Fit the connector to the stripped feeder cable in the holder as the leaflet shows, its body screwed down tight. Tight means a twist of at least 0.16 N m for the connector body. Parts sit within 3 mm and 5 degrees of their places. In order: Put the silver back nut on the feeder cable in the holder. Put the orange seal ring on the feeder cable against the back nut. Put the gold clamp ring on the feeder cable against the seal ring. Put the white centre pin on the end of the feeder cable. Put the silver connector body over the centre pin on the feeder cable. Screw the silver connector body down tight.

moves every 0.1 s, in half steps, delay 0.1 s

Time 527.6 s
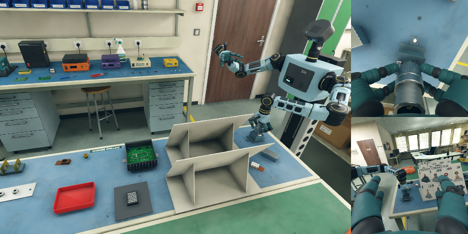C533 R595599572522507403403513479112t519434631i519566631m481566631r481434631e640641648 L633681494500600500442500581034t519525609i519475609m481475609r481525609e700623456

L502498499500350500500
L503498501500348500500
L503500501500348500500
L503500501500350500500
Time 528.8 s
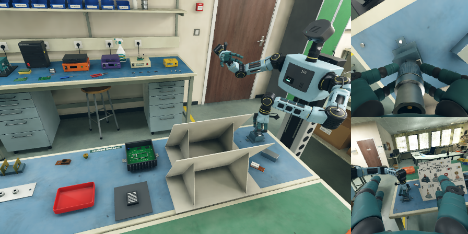C533 R595599572522507403403513479112t519434631i519566631m481566631r481434631e640641648 L633681494500600500506500400034t519525609i519475609m481475609r481525609e700629457

L502500499500364500500
L502498499500382500500
L503498501500418500500
hold
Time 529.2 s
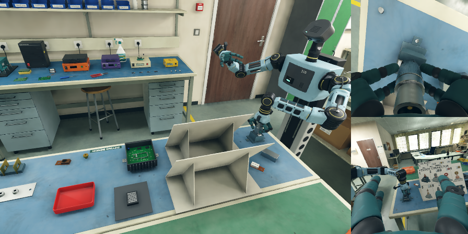C533 R595599572522507403403513479112t519434631i519566631m481566631r481434631e641641648 L633681494500600500567500426034t519525609i519475609m481475609r481525609e701631458

hold
hold
hold
hold
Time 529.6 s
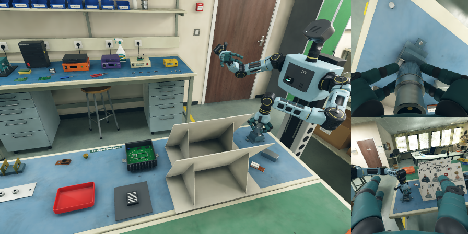C533 R595599572522507403403513479112t519434631i519566631m481566631r481434631e641641648 L633681494500600500573500432034t519525609i519475609m481475609r481525609e701631458

Lt500495500i500505500m500505500r500495500
hold
Lt500495500i500505500m500505500r500495500
L502500499500502500500r500499500
Lt500496497i500506496m500506496r500493496
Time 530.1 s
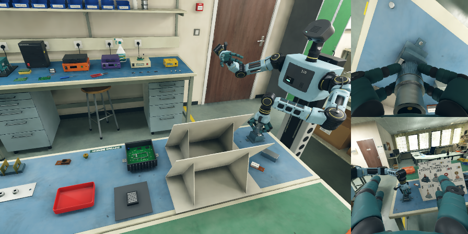C533 R595599572522507403403513479112t519434631i519566631m481566631r481434631e641641648 L633681494500600500573500431025t519520609i519479609m481479609r481521609e701631458

L502500499500508500500t500492494i500512491m500513491r500487491
L502498499500532500500i500512492
L502498499501564502500t500495497i500509495m500510494r500490494
L503496501501598502500t500496498i500508496m500508495r500492495
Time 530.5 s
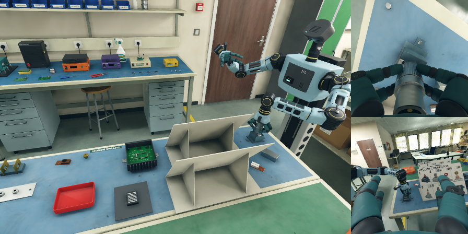C533 R595599572522507403403513479112t519434631i519566631m481566631r481434631e640641648 L633681494500600500562500422020t519518607i519482607m481482607r481518607e701631458

L504496500500622500500r500491495
L503496501500634500500t500495497i500509495m500509494r500490494
L503496501500640500500t500494497i500510494m500510494
L503496501500642500500m500511493r500489493
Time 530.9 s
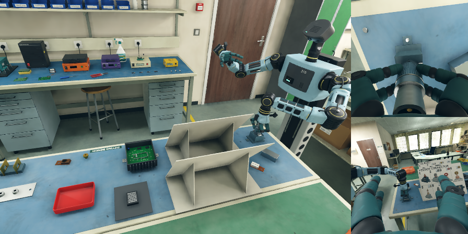C533 R595599572522507403403513479112t519434631i519566631m481566631r481434631e641641648 L633681494500600500508500400020t519518607i519482607m481482608r481519608e700629457

L503496501500644500500m500510494
L503496501500644500500i500509494r500490494
L503496501501644502500
L503496501501644502500
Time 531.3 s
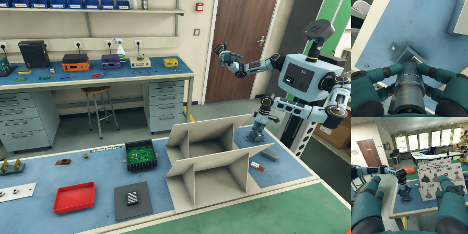C533 R595599572522507403403513479112t519434631i519566631m481566631r481434631e641641648 L633681494501600500435501424019t519518607i519482607m481482608r481519608e700628457

L503496501501644502500
L503496501498644501500t500495497i500508495m500509494
L503496501498638501500r500491494
L503496501500612500500t500496497
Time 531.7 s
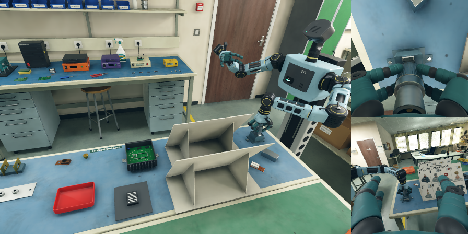C533 R595599572522507403403513479112t519434631i519566631m481566631r481434631e641641648 L633682494501600500400501493019t519518607i519482607m481482608r481519608e700626456

L503496501500580500500
L503496501500556500500
L503496501501544502500
L503496501501540502500t500497499i500505497m500505497r500494497
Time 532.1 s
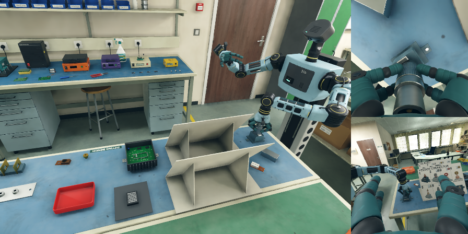C533 R595599572522507403403513479112t519434631i519566631m481566631r481434631e641641648 L633682494501600500407501538020t519518607i519482607m481482608r481519608e700625456

L503496501500538500500
L503496501500538500500
L503498501500538500500m500506496r500493496
L503498501500538500500
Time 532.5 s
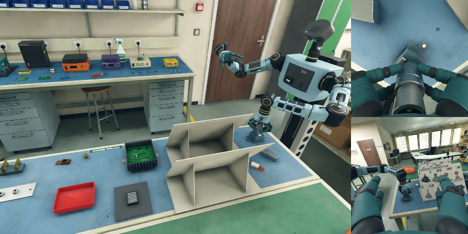C533 R595599572522507403403513479112t519434631i519566631m481566631r481434631e641641648 L633681494500600500417500556020t519518608i519482608m481482608r481519608e700625456

L503498501500538500500
L503498501500538500500
L503498501500538500500t500496498i500507496m500508495r500492495
L503498501500538500500t500495497i500508495m500509494r500491494
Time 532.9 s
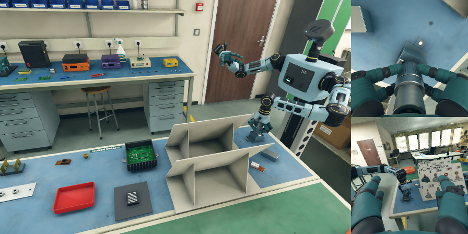C533 R595599572522507403403513479112t519434631i519566631m481566631r481434631e641641648 L633682494500600500431500572020t519518608i519482608m481482608r481519608e700624456

L503496501500538500500i500509495r500490494
L503496501500532500500i500508495
L503496501500524500500t500496498m500508495r500491495
L503496501501518502500
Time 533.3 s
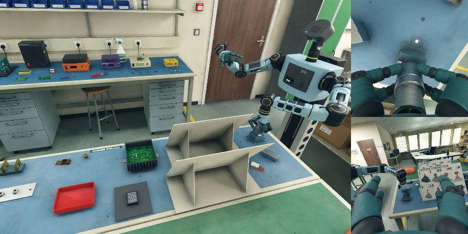C533 R595599572522507403403513479112t519434631i519566631m481566631r481434631e641641648 L633682494501600500447501585019t519518607i519482608m481482608r481518608e700624456

L503496501501516502500
L503496501500514500500
L503496501498514501500t500497498i500507496m500507495r500492495
L503496501498514501500
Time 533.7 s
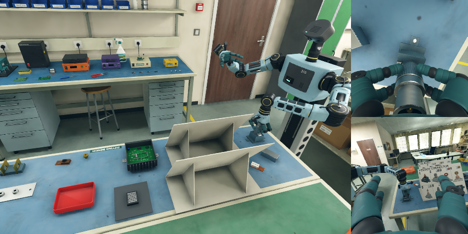C533 R595599572522507403403513479112t519434631i519566631m481566631r481434631e641641648 L633682494500600500452500588019t519518607i519482608m481483608r481518608e700624456

L503496501500514500500
L503496501500514500500
L503496501500514500500
L503496501500514500500
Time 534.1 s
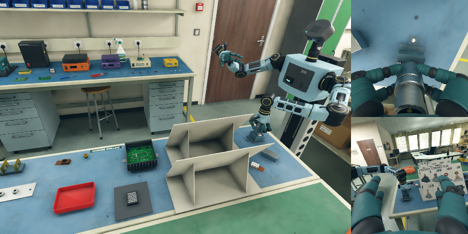C533 R595599572522507403403513479112t519434631i519566631m481566631r481434631e641641648 L633682493500600500459500591019t519518607i519482608m481483608r481518608e700624456

L503496501500516500500
L503496501500516500500
L503498501500500500500
hold
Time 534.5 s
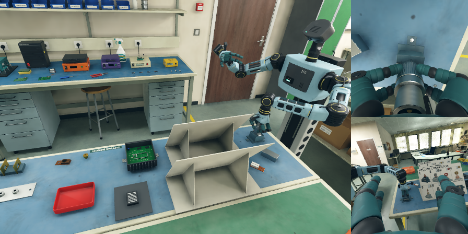C533 R595599572522507403403513479112t519434631i519566631m481566631r481434631e641641648 L633682494500600500464500593019t519518607i519482608m481483608r481518608e700624456

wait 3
Li500506496m500506496r500493496
Lt500499499i500503498m500503498r500497498
Lt500501500i500499500m500499500r500501500
Lt500502500i500498500m500498500r500502500
Lt500504500i500496500m500496500r500504500
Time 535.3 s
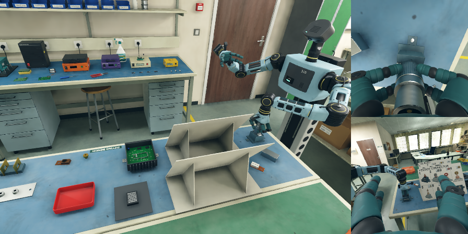C533 R595599572522507403403513479112t519434631i519566631m481566631r481434631e641641648 L633682494500600500462500592020t519518607i519482608m481482608r481519608e700624456

Lt500508503i500492503m500492503r500507503
Lt500509505i500491504m500491504r500509504
Lt500506504i500493504r500505504
Lt499502502i500497502m500497502r500502502
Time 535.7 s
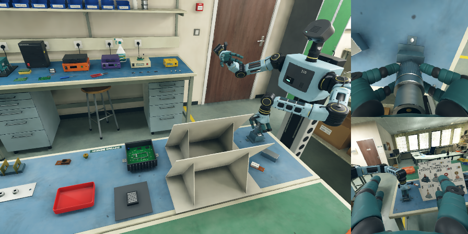C533 R595599572522507403403513479112t519434631i519566631m481566631r481434631e641641648 L633681494500600500462500593037t519527611i519474611m481474611r481526611e700624456

hold
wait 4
L502478499
L502456499
L502432499
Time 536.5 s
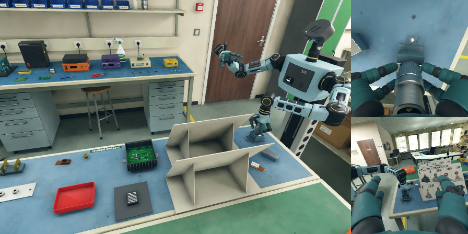C533 R595599572522507403403513479112t519434631i519566631m481566631r481434631e641641648 L633681494500600500462500593039t518528612i519472612m481472612r481527612e700623456

L505414501499502503500
L515392503497510518500
L531376505493518536500
L561378506485528555500
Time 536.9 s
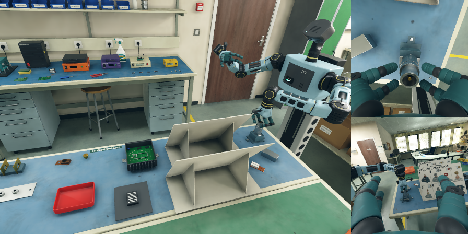C533 R595599572522507403403513479112t519434631i519566631m481566631r481434631e641641648 L633669494498600499463500593039t518528612i519472612m481472612r481527612e700619455

L588392512481532564500
L591424514482530557500
L577452513486522540500
L549478509
